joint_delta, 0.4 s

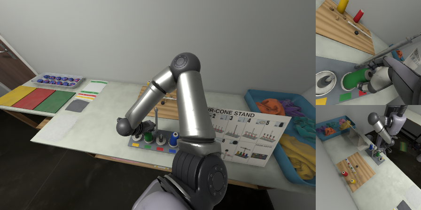R joints 131 40 32 134 90 86 -6, 340 -214 123, 0 0 -100, -9 -100 0, 39, tips 13 13 105, 20 65 106, 5 64 106, -8 34 55. Torso joints 767. Base. Head -45 49. Camera 106 -57 657, 46 -47 -75, -71 -70 0

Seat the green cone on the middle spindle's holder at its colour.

R500500500500500500500482t500506499i499494499m500494498r500500500 B500500500
